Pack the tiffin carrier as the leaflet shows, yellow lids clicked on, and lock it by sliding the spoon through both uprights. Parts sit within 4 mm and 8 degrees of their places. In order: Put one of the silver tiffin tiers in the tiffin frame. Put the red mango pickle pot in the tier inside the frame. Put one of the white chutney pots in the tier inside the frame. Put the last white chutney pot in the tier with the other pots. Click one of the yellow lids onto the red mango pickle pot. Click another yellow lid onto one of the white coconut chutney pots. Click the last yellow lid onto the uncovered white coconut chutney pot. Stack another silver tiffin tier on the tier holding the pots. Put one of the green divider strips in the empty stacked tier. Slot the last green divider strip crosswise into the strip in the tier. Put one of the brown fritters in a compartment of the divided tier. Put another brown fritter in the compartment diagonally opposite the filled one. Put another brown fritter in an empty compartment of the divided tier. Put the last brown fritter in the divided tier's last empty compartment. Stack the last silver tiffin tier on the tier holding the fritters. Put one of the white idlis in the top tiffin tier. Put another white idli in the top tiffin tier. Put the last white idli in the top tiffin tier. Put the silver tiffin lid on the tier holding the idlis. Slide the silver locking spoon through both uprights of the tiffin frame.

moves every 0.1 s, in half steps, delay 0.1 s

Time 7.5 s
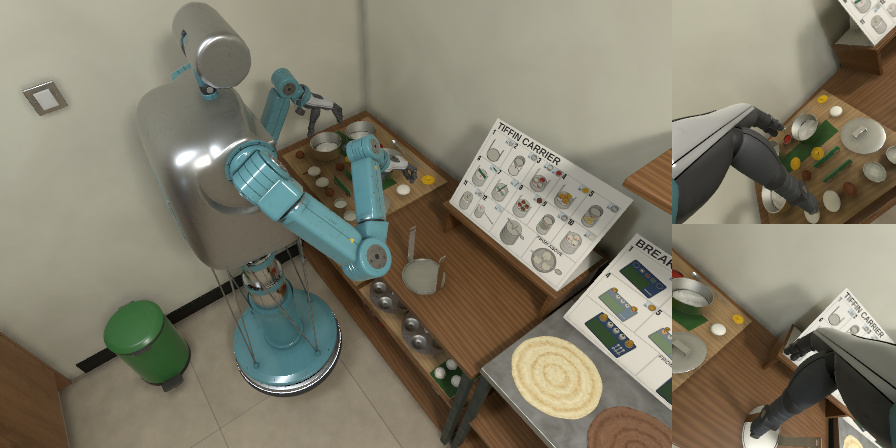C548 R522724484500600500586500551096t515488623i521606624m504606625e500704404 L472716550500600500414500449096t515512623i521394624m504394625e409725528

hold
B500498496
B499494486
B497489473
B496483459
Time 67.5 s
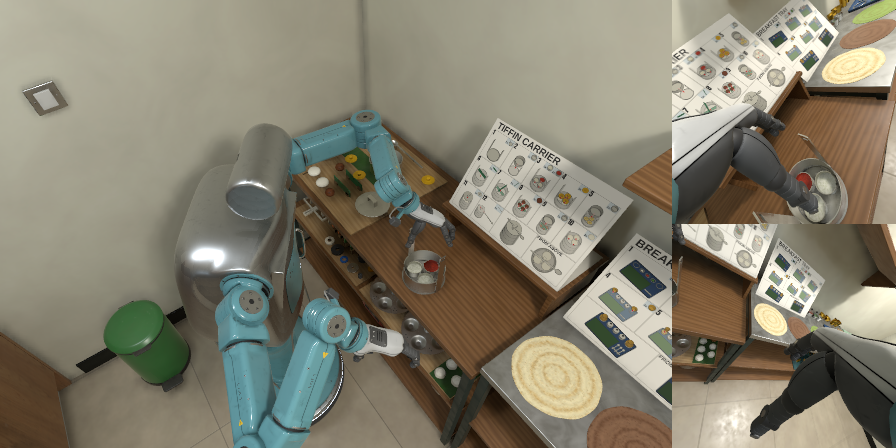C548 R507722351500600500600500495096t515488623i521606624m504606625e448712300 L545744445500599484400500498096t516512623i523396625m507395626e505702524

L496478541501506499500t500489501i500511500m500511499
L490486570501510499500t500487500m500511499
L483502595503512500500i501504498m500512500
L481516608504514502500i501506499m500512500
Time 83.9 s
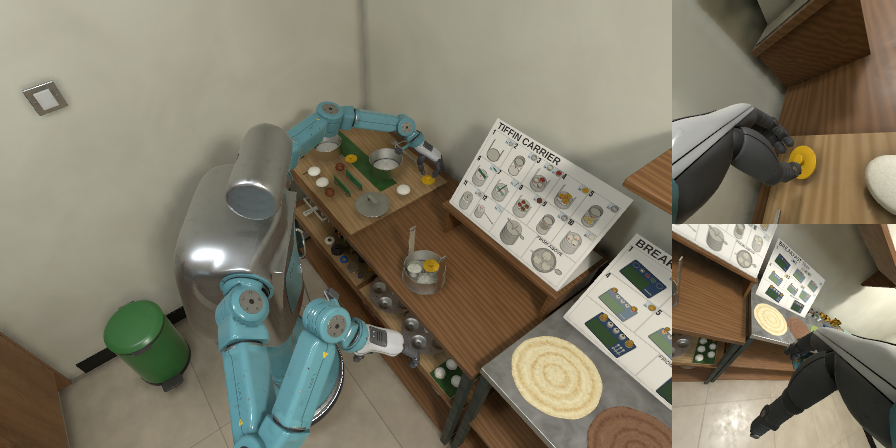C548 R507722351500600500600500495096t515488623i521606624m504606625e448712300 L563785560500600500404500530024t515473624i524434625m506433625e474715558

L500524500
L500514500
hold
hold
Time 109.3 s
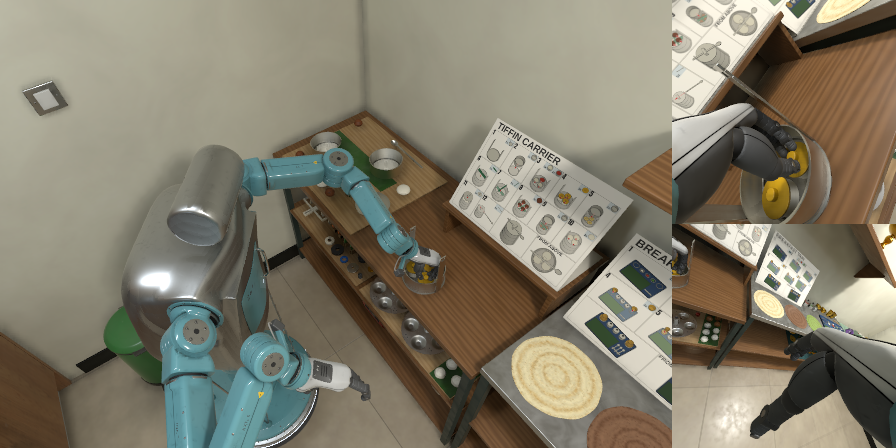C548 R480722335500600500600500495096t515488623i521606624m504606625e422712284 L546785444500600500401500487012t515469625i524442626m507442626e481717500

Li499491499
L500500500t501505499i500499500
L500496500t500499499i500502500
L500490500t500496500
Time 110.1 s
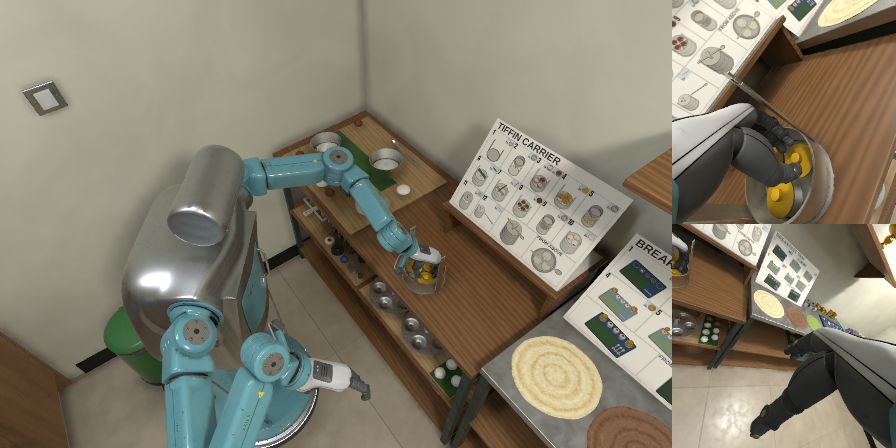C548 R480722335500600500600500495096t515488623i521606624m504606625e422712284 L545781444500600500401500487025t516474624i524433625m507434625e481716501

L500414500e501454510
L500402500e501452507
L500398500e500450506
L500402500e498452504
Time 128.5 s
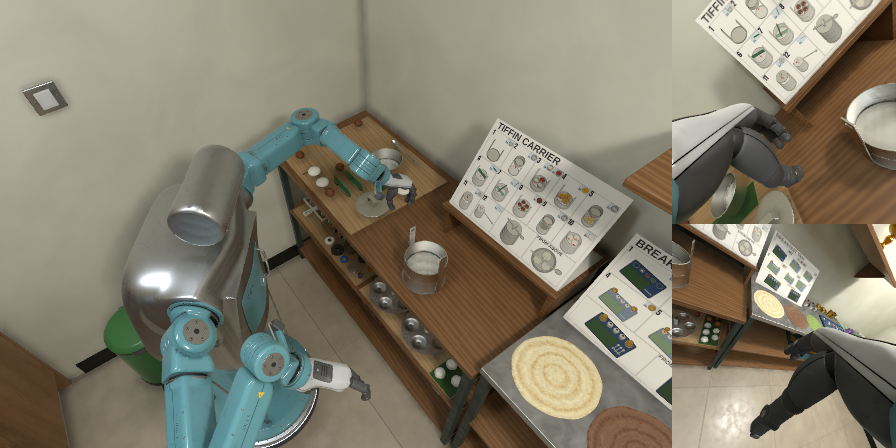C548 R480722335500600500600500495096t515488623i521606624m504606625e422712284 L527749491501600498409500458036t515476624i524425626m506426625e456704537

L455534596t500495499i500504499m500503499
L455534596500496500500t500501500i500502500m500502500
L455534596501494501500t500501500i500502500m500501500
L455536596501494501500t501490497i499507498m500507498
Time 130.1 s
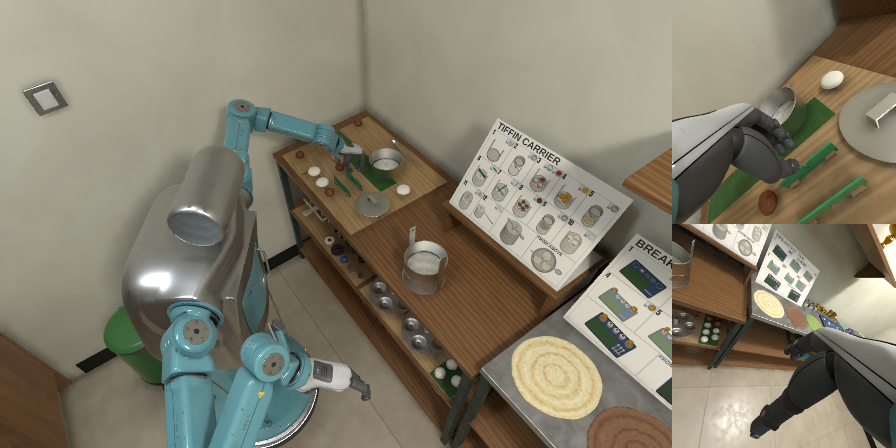C548 R480722335500600500600500495096t515488623i521606624m504606625e422712284 L493777563500600500414500448015t515468624i524438625m506438625e403703553

hold
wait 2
L501500499
hold
hold
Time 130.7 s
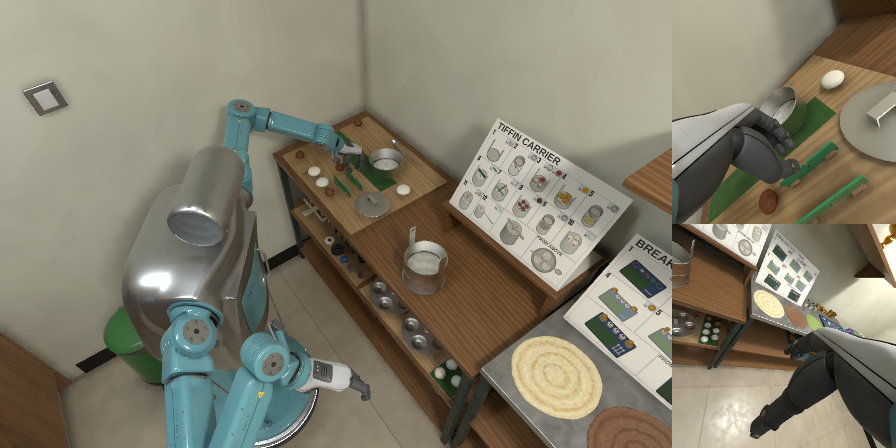C548 R480722335500600500600500495096t515488623i521606624m504606625e422712284 L493777563500600500415500448015t515468624i524438625m506438625e403703553

hold
L497518500
L495536497500498500500
L496542498
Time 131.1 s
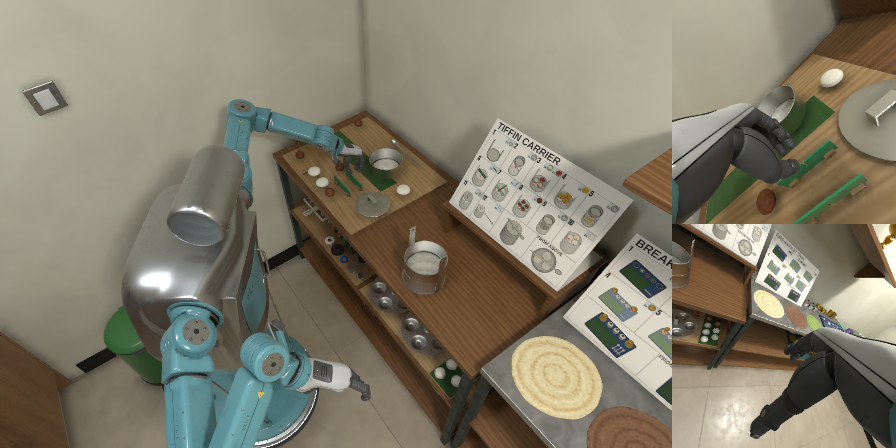C548 R480722335500600500600500495096t515488623i521606624m504606625e422712284 L492779563500600500415500448015t515468624i524438625m506438625e403703553

L497538500
L497532500
L499524499
L500514500
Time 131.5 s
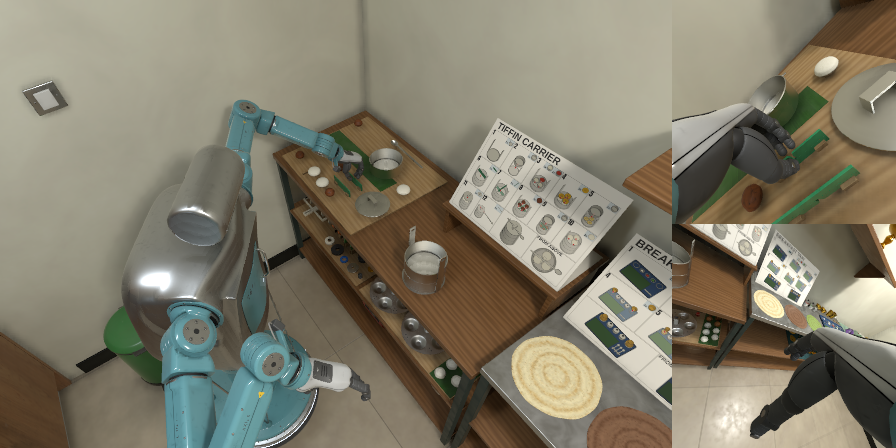C548 R480722335500600500600500495096t515488623i521606624m504606625e422712284 L492787563500600500415500447015t515468624i524438625m506438625e406704553

hold
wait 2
Lt500496500i500505500m500504500
hold
Li500505500m500505500
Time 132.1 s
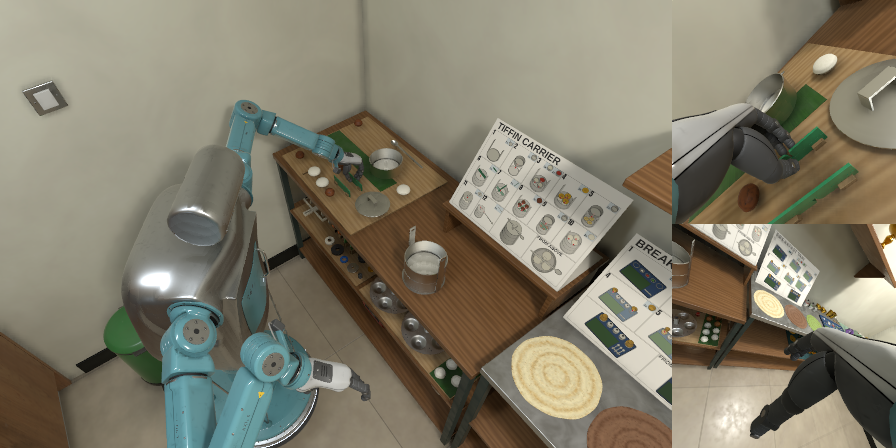C548 R480722335500600500600500495096t515488623i521606624m504606625e422712284 L492788563500600500415500447013t515467624i524439625m506439625e407704553

Lt500497500i500505500m500505500
Lt500497500i500505500m500505500
Lt500497500i500505500m500505500
Lt500497500i500503500m500504500
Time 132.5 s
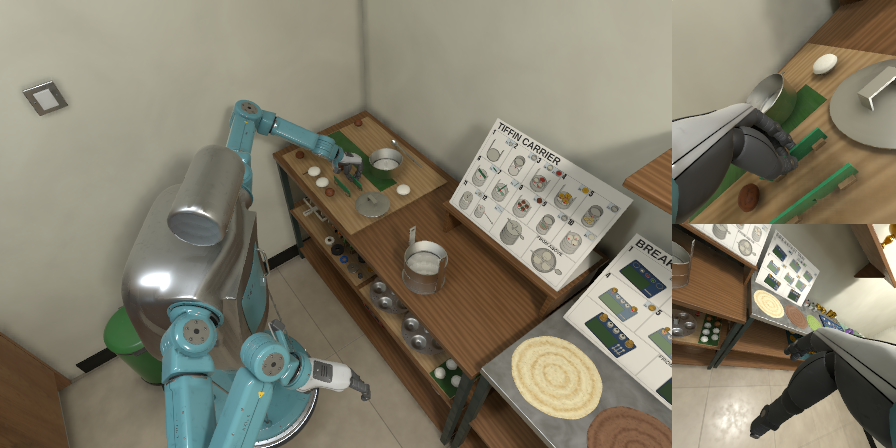C548 R480722335500600500600500495096t515488623i521606624m504606625e422712284 L492788563500600500415500447002t515463624i524446626m506445625e407704553

Lt500498499i499502499m500501499
Lt501494498i498503498m500502498
Lt501490496i498505497m500503497
L500494500t501491497i499505498
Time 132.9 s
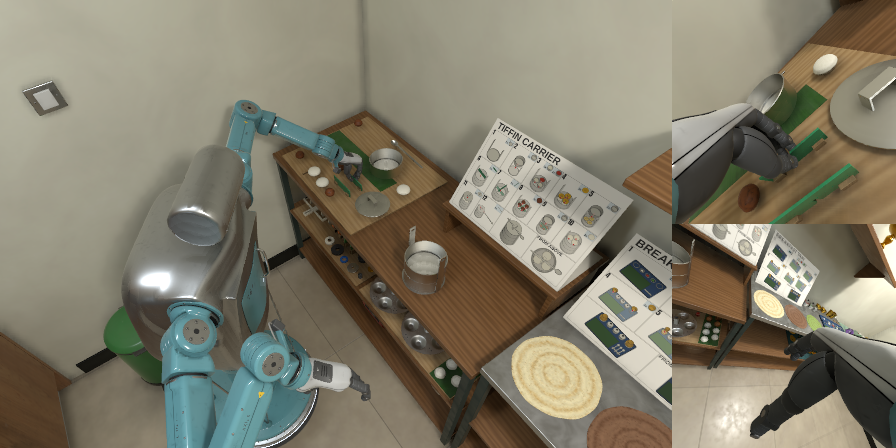C548 R480722335500600500600500495096t515488623i521606624m504606625e422712284 L492788563500600500415500447000t515462624i524447626m506447625e407704553

L500484500m499504498
L500464497i499506498
L502438496
L508422482
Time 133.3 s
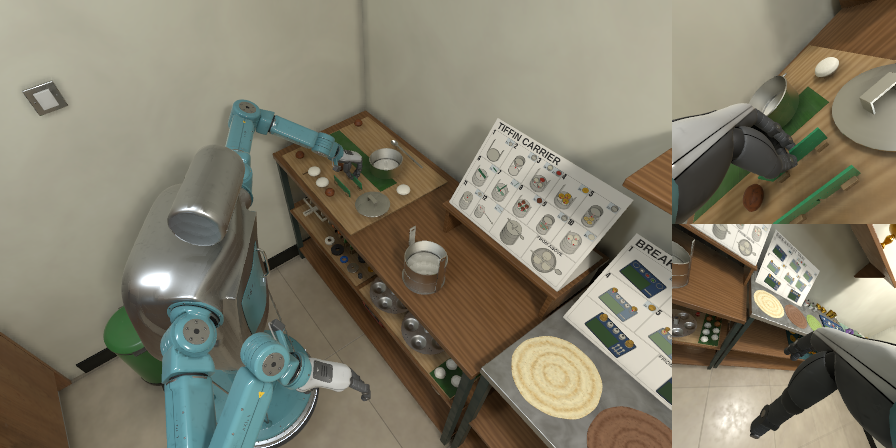C548 R480722335500600500600500495096t515488623i521606624m504606625e422712284 L492784563500600500415500447000t515461624i524448625m506447625e405704553

L521420457
L532428434
L539440420
L542448415
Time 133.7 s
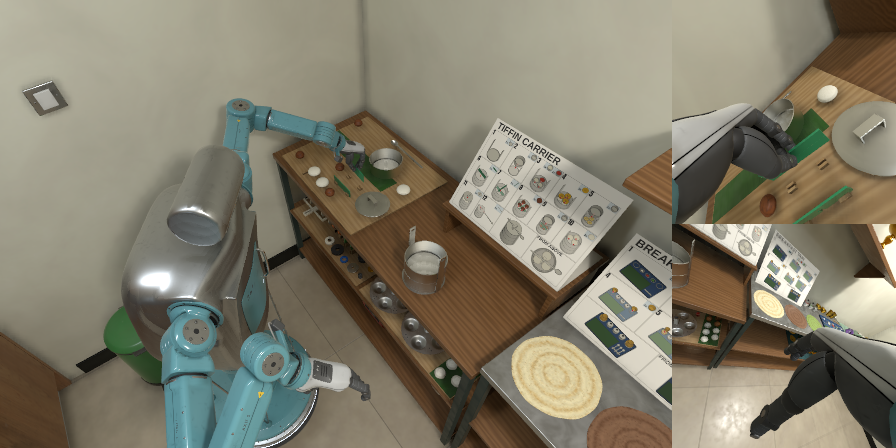C548 R480722335500600500600500495096t515488623i521606624m504606625e422712284 L496768555500600500415500447000t515461624i524448625m506447625e404702553

L545454412
L545460409
L545462406500500500500
L545464406
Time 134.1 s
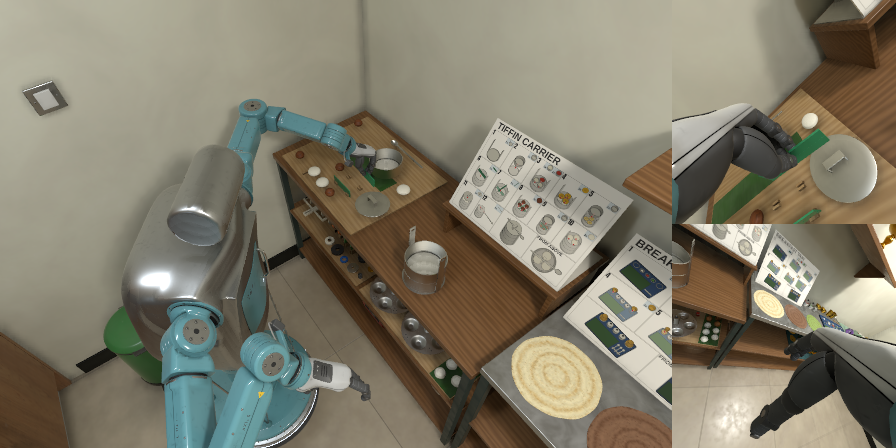C548 R480722335500600500600500495096t515488623i521606624m504606625e422712284 L505758536500600500415500447000t515461624i524448625m506447625e416704553

L547466408
L547468408e594496473
L545470406
L547470405
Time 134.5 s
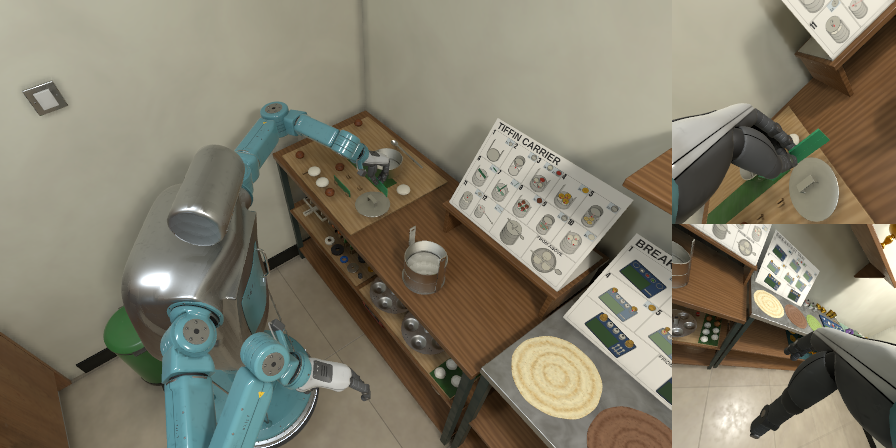C548 R480722335500600500600500495096t515488623i521606624m504606625e422712284 L515750516500600500415500447000t515461624i524448625m506447625e435705549

L547474405
L547474405
L545474404
L545476404e579484430
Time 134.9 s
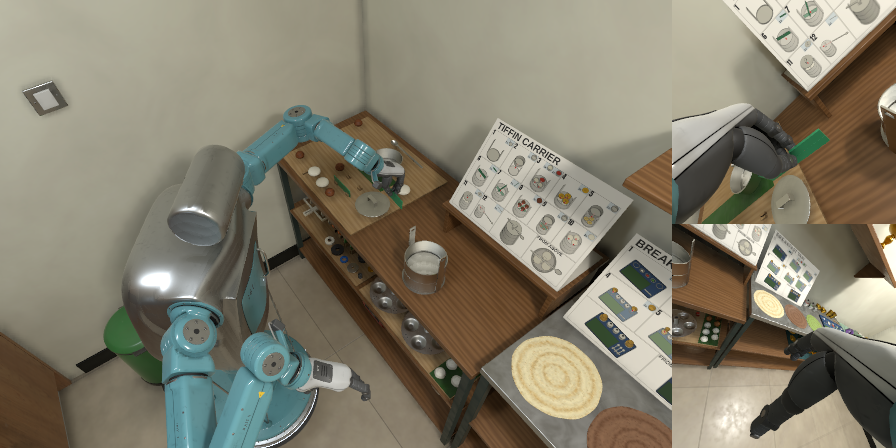C548 R480722335500600500600500495096t515488623i521606624m504606625e422712284 L525744496500600500415500447000t515461624i524448625m506447625e455704538

L547478405e572482425
L548480404e566486420
L547482402e562486410
L547488405
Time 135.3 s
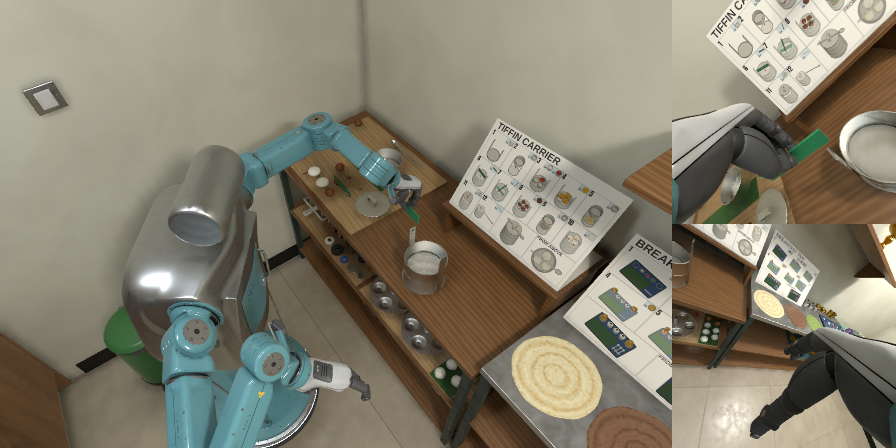C548 R480722335500600500600500495096t515488623i521606624m504606625e422712284 L535739475499600500415500447000t515461624i524448625m506447625e471701522

L547494408
L537504421
L526514445
L514518471
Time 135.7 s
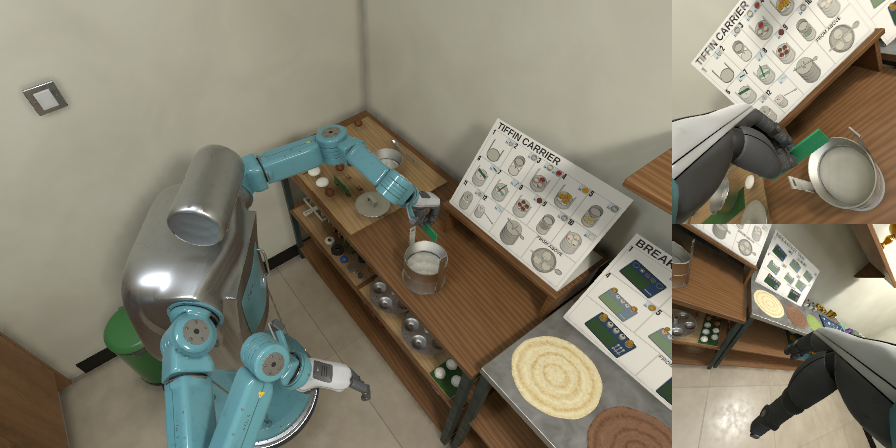C548 R480722335500600500600500495096t515488623i521606624m504606625e422712284 L544738456499600500415499447000t515461624i524448625m506447625e481699503

hold
hold
hold
L500500500
